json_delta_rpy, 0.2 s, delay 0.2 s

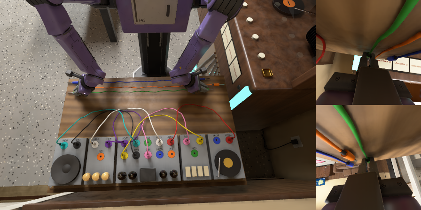R 401 -418 18, 1 -71 -70, 100 2 0, 12. L 394 265 18, 0 76 -64, -100 0 0, 12. Base. Camera 798 -12 802, -37 2 -93, 3 100 2

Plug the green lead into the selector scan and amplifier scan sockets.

{"right": {"position": {"x": 3.4, "y": 17.5, "z": 25.1}, "rotation": {"roll": 3.6, "pitch": 0.1, "yaw": 0.0}, "grip": 0.00}, "left": {"position": {"x": 3.6, "y": -7.4, "z": 25.0}, "rotation": {"roll": -2.8, "pitch": -2.8, "yaw": 3.1}, "grip": 0.00}}
